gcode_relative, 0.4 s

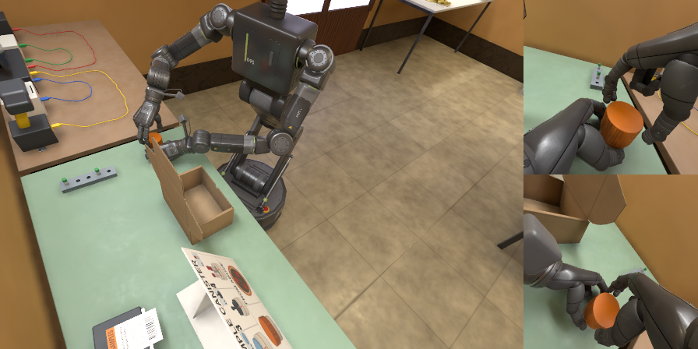R 477 -203 885, -1 -1 -100, 98 20 -1, 68, tips 15 5 124, 24 88 125, 7 88 126, -10 40 64, -22 39 59. L 478 -199 821, -14 -80 -59, -98 17 0, 51, tips 15 -14 124, 23 -80 125, 6 -80 125, -10 -43 56, -22 -41 51. Base. Camera 964 510 1648, -60 -27 -76, -55 83 14

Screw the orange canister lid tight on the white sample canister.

T1 G91 G1 X-0.1 Y0.0 Z0.2 A-0.1 B0.2 C41.8 S67.6
T1 M100 (ring) 0.0 0.1 1.1
T2 G91 G1 X-0.3 Y-0.1 Z0.2 A0.0 B0.0 C0.0 S36.2
